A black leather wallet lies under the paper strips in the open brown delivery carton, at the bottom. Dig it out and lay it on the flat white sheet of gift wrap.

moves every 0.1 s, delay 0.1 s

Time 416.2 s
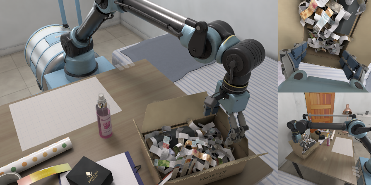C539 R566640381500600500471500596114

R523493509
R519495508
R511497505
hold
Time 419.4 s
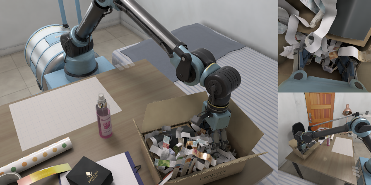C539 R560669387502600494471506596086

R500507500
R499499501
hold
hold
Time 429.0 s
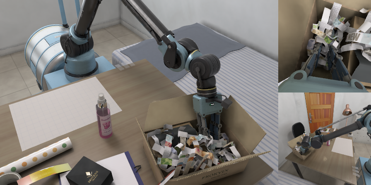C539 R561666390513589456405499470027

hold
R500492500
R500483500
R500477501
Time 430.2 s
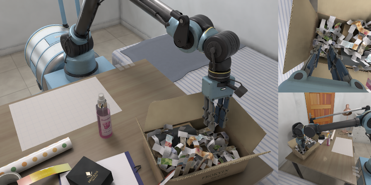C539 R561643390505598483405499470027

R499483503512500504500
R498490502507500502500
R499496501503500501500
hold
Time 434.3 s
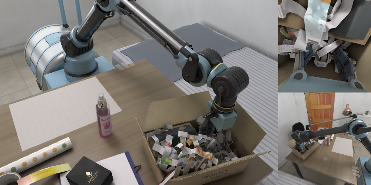C539 R563667387500600499470501595081

hold
R500499500500500500491
R500499500
hold
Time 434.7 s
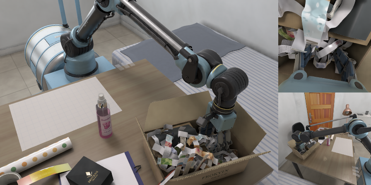C539 R563667387500600499470501595072

hold
R499499501501499500476
R499497501
R499496501500500500500
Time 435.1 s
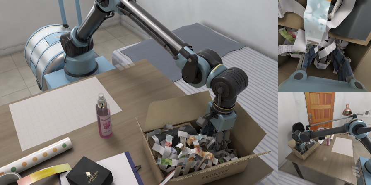C539 R563666387500600499469501595048

R500498501500500500476
R500497501
hold
hold
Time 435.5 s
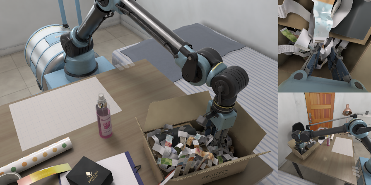C539 R563666387500600499470501595024

R499500501500500501490
R499500501500500500490
R500501501500500500484
hold
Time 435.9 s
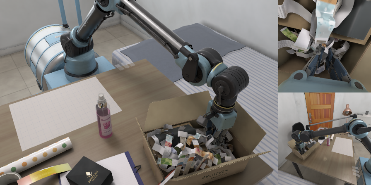C539 R563666387500600499470501595009

hold
hold
hold
R499498501
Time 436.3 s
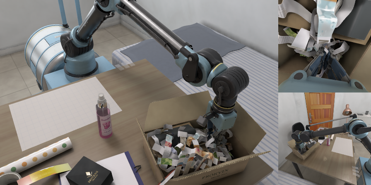C539 R563666387500600499470501595002

R500496500
R500490499
R501484498
R502477494
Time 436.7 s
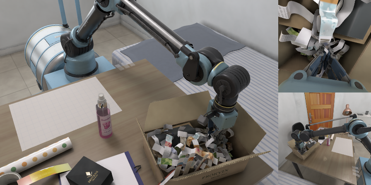C539 R563663386500600500470500595002

R505475488
R506478481
R508484476
R507495476
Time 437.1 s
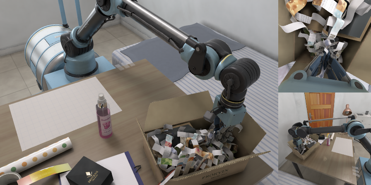C539 R566654379499600500469500595002

R506504481500500500520
R504508489
R502506495499500499538
R500499498
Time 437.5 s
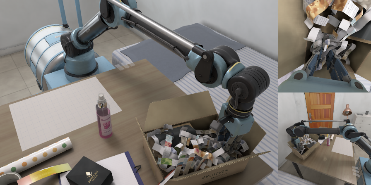C539 R568657373500600500470500595042

R499490500
R499479503500500500500
R498470505
R498470507
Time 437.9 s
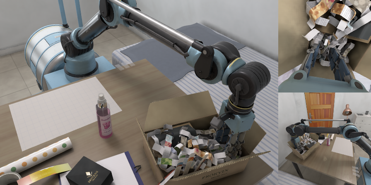C539 R567650373500600500470500595042

R497476509500500500503
R498486507
hold
hold
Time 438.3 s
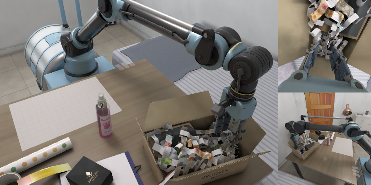C539 R567644376500600500470500595045

hold
hold
hold
R495500512500500500512
R491503523500500500521
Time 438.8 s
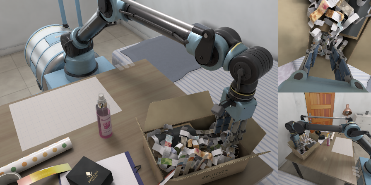C539 R566644377500600500470500595049

R490509529
R491518525500500500504
R492520521
R494517515
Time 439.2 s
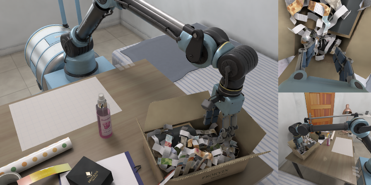C539 R562651388500600499470501595071

R497509508
hold
R500499501
hold
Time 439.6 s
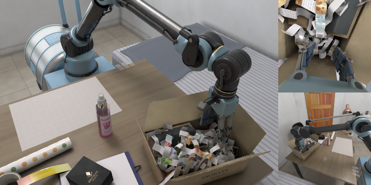C539 R562654389500600500470500595071

hold
hold
hold
hold
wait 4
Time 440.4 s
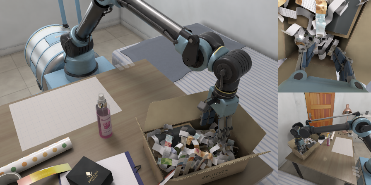C539 R562654390500600500470500595071

hold
hold
hold
hold
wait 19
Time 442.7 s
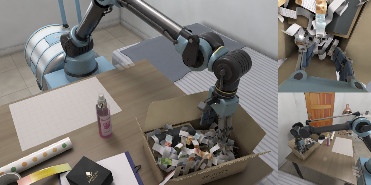C539 R562654390500600500470500595071

R500504498500500500497
R500511496
R500519496500501500497
R500523498
R500523499
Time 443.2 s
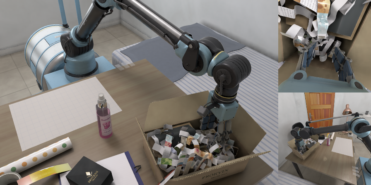C539 R562660388500600500470500595067

R500519500
R500512501
R500506500500500500478
R500500497
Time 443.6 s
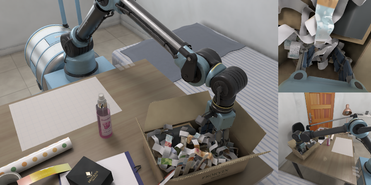C539 R562667388500600500470500596065

R502500494500500500464
R503501491
R503501490500500501463
R503503490
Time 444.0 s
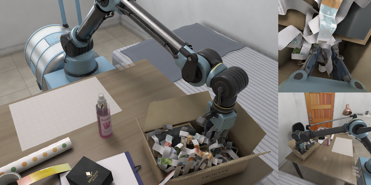C539 R563666385500600500470500595020

R502503492
R501501495
R500499498
R500491499
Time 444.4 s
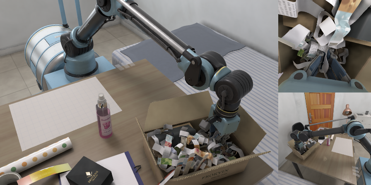C539 R564666383500600499470500595002

R501481499
R502473497
R503470493
R505474487
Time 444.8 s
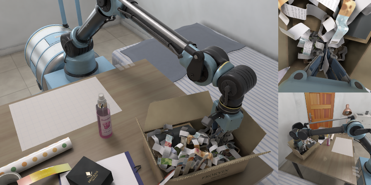C539 R565659381499600500470500595002

R506483482
R506496482
R505505485500500499518
R503510491
